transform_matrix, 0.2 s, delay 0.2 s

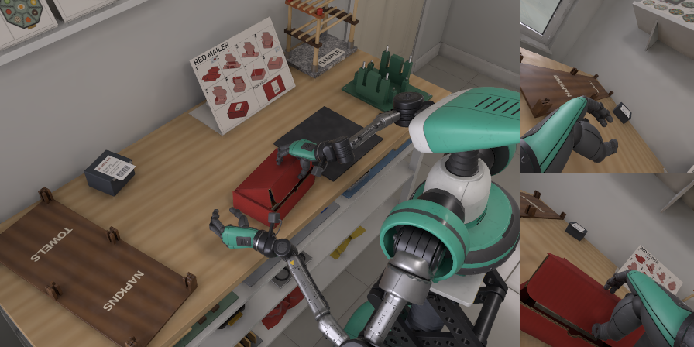R 517 -23 136, 32 -1 -95, 95 -2 32, 65, tips 15 6 125, 24 85 125, 6 87 125, -10 41 60, -22 41 55. L 561 266 171, 80 -57 -17, -58 -81 -1, 30, tips 15 -24 124, 24 -69 126, 6 -69 125, -10 -40 66, -21 -39 60. Base. Camera -58 1030 1330, 38 -59 -71, -84 -55 0
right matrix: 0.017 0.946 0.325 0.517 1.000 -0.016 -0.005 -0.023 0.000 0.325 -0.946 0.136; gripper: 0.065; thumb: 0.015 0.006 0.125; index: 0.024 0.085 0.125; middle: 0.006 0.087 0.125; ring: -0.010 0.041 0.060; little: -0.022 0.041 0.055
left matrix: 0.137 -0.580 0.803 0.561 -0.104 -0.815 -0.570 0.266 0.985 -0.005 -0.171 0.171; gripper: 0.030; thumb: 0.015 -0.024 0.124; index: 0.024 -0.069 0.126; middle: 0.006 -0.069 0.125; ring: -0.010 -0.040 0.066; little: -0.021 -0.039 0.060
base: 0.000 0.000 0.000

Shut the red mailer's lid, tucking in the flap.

right matrix: 0.013 0.855 0.518 0.517 1.000 -0.010 -0.009 -0.023 -0.002 0.518 -0.855 0.118; gripper: 0.044; thumb: 0.015 0.015 0.125; index: 0.024 0.081 0.125; middle: 0.006 0.083 0.125; ring: -0.010 0.041 0.061; little: -0.021 0.041 0.055
left matrix: 0.137 -0.579 0.803 0.562 -0.104 -0.815 -0.570 0.266 0.985 -0.005 -0.172 0.170; gripper: 0.031; index: 0.024 -0.069 0.125; middle: 0.006 -0.070 0.125
